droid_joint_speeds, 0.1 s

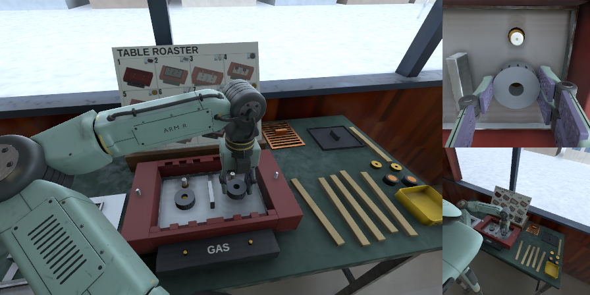R joints -49 105 72 128 -113 -95 99, 558 -111 58, 0 -1 -100, -1 -100 1, 52. Torso joints 540. Base. Camera 239 -14 478, 75 -13 -65, -17 -99 0

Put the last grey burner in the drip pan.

[0.01, -0.03, 0.05, 0.02, 0.05, 0.02, 0.00, 0.67, 0.000, 0.000, 0.000, 0.00]
